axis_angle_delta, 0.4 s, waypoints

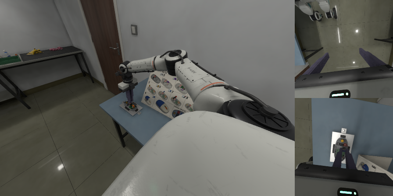R 562 -431 63, 1 0 -100, -5 -100 0, 14. L 519 319 421, 0 0 -100, 0 100 0, 128. Base. Head -52 40. Camera 122 -67 551, 47 -61 -64, -79 -61 0

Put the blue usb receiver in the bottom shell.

right position: 0.1 0.0 -0.4; gripper: 0.9
left position: 0.0 0.0 0.0
base: 0.0 0.0 0.0
